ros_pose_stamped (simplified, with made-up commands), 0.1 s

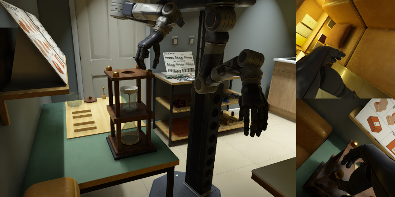R 389 128 402, 0 0 -100, 100 -8 0, 34, tips 15 22 124, 24 71 125, 7 72 126, -10 40 66, -21 39 59. L 223 482 236, 0 0 -100, -70 -72 0, 96, tips 15 12 123, 21 -106 124, 4 -106 125, -13 -107 122, -28 -104 102. Base. Camera 853 857 547, -51 -80 -32, -85 53 0
right_pose: {position: {x: 0.3891, y: 0.1282, z: 0.4015}, orientation: {x: 0.736, y: 0.677, z: -0.001, w: 0.001}}
right_gripper: {position: 0.0343}
right_thumb: {thumb_x: 0.0150, thumb_y: 0.0219, thumb_z: 0.1240}
right_index: {index_x: 0.0241, index_y: 0.0710, index_z: 0.1251}
right_middle: {middle_x: 0.0067, middle_y: 0.0715, middle_z: 0.1256}
right_ring: {ring_x: -0.0098, ring_y: 0.0401, ring_z: 0.0656}
right_little: {little_x: -0.0212, little_y: 0.0392, little_z: 0.0594}
left_pose: {position: {x: 0.2234, y: 0.4819, z: 0.2365}, orientation: {x: -0.927, y: 0.376, z: 0.001, w: 0.001}}
left_gripper: {position: 0.0960}
left_thumb: {thumb_x: 0.0150, thumb_y: 0.0120, thumb_z: 0.1231}
left_index: {index_x: 0.0211, index_y: -0.1057, index_z: 0.1242}
left_middle: {middle_x: 0.0040, middle_y: -0.1062, middle_z: 0.1253}
left_ring: {ring_x: -0.0126, ring_y: -0.1069, ring_z: 0.1215}
left_little: {little_x: -0.0282, little_y: -0.1044, little_z: 0.1022}
base: {forward: 0.0000, left: 0.0000, turn_left: 0.000}

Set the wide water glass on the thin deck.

right_pose: {position: {x: 0.3888, y: 0.1283, z: 0.4098}, orientation: {x: 0.736, y: 0.677, z: -0.001, w: 0.001}}
right_gripper: {position: 0.0344}
right_thumb: {thumb_x: 0.0152, thumb_y: 0.0220, thumb_z: 0.1240}
right_index: {index_x: 0.0246, index_y: 0.0710, index_z: 0.1251}
right_middle: {middle_x: 0.0066, middle_y: 0.0716, middle_z: 0.1256}
right_ring: {ring_x: -0.0099, ring_y: 0.0403, ring_z: 0.0653}
right_little: {little_x: -0.0210, little_y: 0.0391, little_z: 0.0593}
left_pose: {position: {x: 0.2233, y: 0.4818, z: 0.2365}, orientation: {x: -0.927, y: 0.376, z: 0.001, w: 0.001}}
base: {forward: 0.0001, left: 0.0001, turn_left: 0.000}
